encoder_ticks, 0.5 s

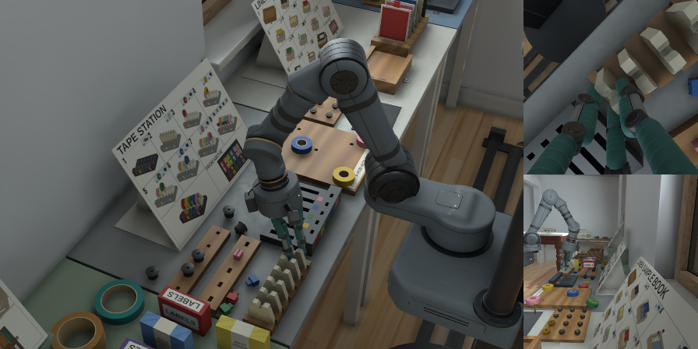R joints -2 -23 18 132 -4 51 4, 385 119 59, -26 0 -97, 0 100 0, 20. Torso joints 668. Base. Camera -16 1084 1232, 33 -67 -67, -90 -44 -1
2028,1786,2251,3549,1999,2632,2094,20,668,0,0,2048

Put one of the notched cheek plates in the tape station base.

2088,1802,2166,3492,1906,2808,2005,12,668,0,0,2048
